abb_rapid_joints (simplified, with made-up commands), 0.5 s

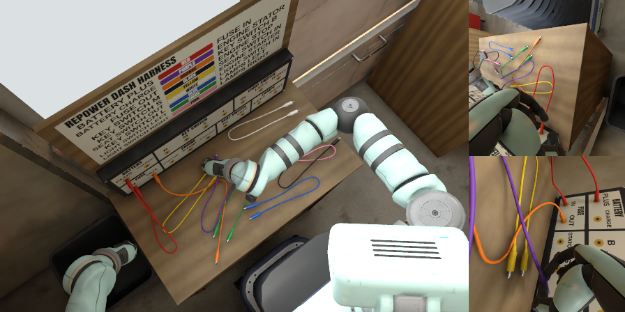R joints 81 32 -79 106 51 -89 60, 529 15 47, 47 -35 -81, 59 81 -1, 1, tips 15 28 90, 18 47 92, 6 38 53. L joints 82 103 -72 120 123 -66 -68, 465 358 166, 57 30 -76, 22 84 50, 10, tips 15 -23 90, 15 -56 91, 5 -36 62. Torso joints 208. Base. Camera 242 160 1075, 25 -18 -95, -60 -80 0
T_ROB_R: MoveAbsJ [81.3,31.7,-78.7,105.5,51.1,-88.6,60.5], v10, fine, tool0;
T_ROB_R: g_MoveTo 1.2;
T_ROB_R: Set_thumb [14.6,28.4,90.4];
T_ROB_R: Set_index [17.8,46.7,91.6];
T_ROB_R: Set_middle [5.7,37.7,52.6];
T_ROB_L: MoveAbsJ [81.8,103.5,-71.8,119.7,123.2,-66.5,-68.0], v10, fine, tool0;
T_ROB_L: g_MoveTo 10.2;
T_ROB_L: Set_thumb [14.7,-23.1,90.1];
T_ROB_L: Set_index [15.0,-55.6,91.5];
T_ROB_L: Set_middle [5.2,-36.2,62.2];
Set_torso [207.8];
Set_base [0.0,0.0,0.0];

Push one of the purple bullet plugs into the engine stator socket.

T_ROB_R: MoveAbsJ [86.5,28.8,-81.3,96.7,53.1,-58.5,30.4], v150, fine, tool0;
T_ROB_R: g_MoveTo 0.0;
T_ROB_R: Set_thumb [17.4,45.8,80.3];
T_ROB_R: Set_index [19.8,30.9,80.1];
T_ROB_R: Set_middle [5.7,37.7,52.5];
T_ROB_L: g_MoveTo 10.4;
T_ROB_L: Set_thumb [14.6,-22.9,90.1];
T_ROB_L: Set_index [15.0,-55.5,91.5];
T_ROB_L: Set_middle [5.2,-36.2,62.3];
